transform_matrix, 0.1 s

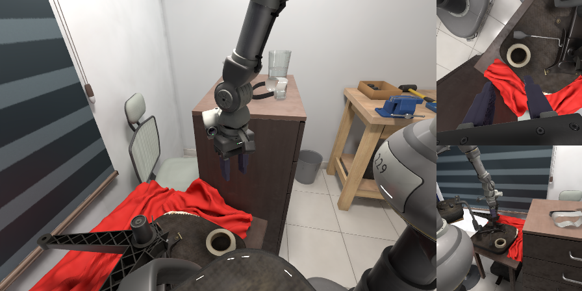R 498 -37 1062, -1 0 -100, 75 66 0, 46. Camera 426 416 1434, 21 -82 -53, -97 -22 -4
matrix: -0.661 0.751 -0.007 0.498 0.751 0.661 0.002 -0.037 0.006 -0.004 -1.000 1.062; gripper: 0.046

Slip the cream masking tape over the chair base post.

matrix: -0.498 0.867 0.004 0.504 0.867 0.498 -0.002 -0.046 -0.003 0.003 -1.000 0.996
